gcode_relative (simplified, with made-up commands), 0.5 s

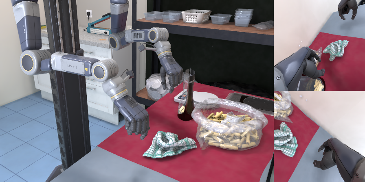R 560 -22 150, 0 -1 -100, 93 36 0, 20, tips 15 21 125, 15 69 126, 6 43 74, -10 40 66, -21 39 60. L 409 250 196, 0 0 -100, -100 9 0, 17, tips 15 -22 124, 15 -66 126, 6 -43 74, -10 -40 66, -21 -39 60. Camera 1151 -440 624, -75 53 -40, 58 82 1

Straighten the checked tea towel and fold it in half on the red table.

T1 G91 G1 X-20.7 Y40.4 Z-37.6 A0.1 B0.1 C16.6 S4.4
T1 M100 (thumb) 0.3 10.8 -3.1
T1 M100 (index) 0.4 -8.5 -3.1
T1 M100 (middle) 0.1 -0.1 -1.6
T1 M100 (ring) 0.1 0.3 -2.2
T1 M100 (little) -0.1 -0.1 -1.0
T2 G91 G1 X36.4 Y-22.5 Z-57.0 A0.2 B-0.2 C-4.6 S9.0
T2 M100 (thumb) 0.1 -2.6 0.2
T2 M100 (index) 0.2 4.7 -0.1
T2 M100 (middle) 0.1 0.1 0.4
T2 M100 (ring) 0.0 -1.0 0.0
T2 M100 (little) 0.8 0.1 0.0
